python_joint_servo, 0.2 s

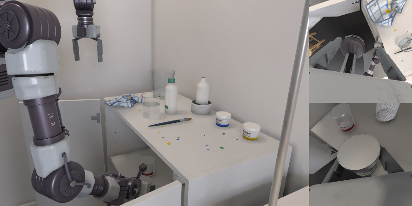R joints -8 5 17 66 -17 -3 -2, 473 -317 506, 83 0 -56, 0 -100 0, 75. L joints 119 -8 -111 60 -84 37 154, 557 -32 1032, 0 0 -100, 0 -100 0, 104. Torso joints 664. Camera -360 -640 1176, 90 30 -31, 32 -95 0
right.servo_j([-0.133, 0.093, 0.289, 1.146, -0.299, -0.051, -0.034])
right.gripper.move(0.075)
left.servo_j([2.072, -0.137, -1.939, 1.046, -1.460, 0.642, 2.696])
left.gripper.move(0.104)
torso.move(0.664)

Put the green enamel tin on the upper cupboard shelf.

right.servo_j([-0.046, 0.111, 0.337, 1.028, -0.233, -0.039, -0.008])
right.gripper.move(0.066)
left.servo_j([2.072, -0.135, -1.937, 1.049, -1.460, 0.641, 2.698])
